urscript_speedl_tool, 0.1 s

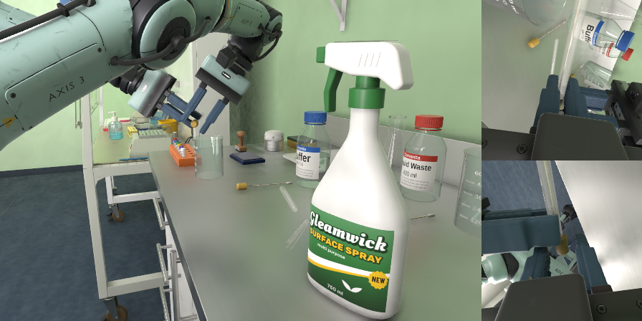R -90 91 670, -57 82 -3, 82 57 3, 32. L -101 90 701, 82 57 -6, 57 -82 3, 10. Camera 240, 0 25 97, 100 1 0

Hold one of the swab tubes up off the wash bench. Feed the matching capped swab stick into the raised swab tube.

speedl(in_tool([0.000, 0.000, 0.000, 0.00, 0.00, 0.00]), a=5) # right
rq_move(168) # right
speedl(in_tool([0.000, 0.000, 0.000, 0.00, 0.00, 0.00]), a=5) # left
rq_move(254) # left
